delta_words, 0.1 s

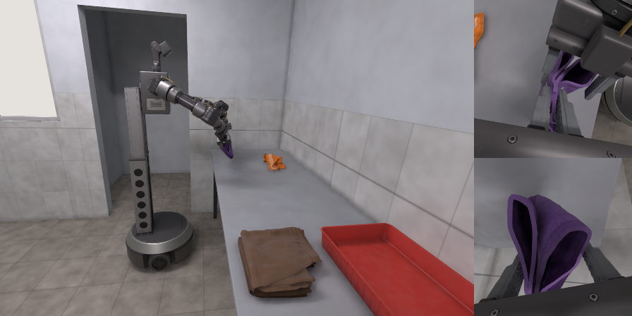R -72 472 1801, 16 68 71, -97 24 -1, 72. L -62 413 1821, 28 92 -28, -96 25 -15, 9. Base. Camera 638, 1 30 95, 100 -4 0

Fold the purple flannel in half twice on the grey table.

R right 4 tipaway 0 close 8 L right 0 tipaway 0 close 5 B500500500
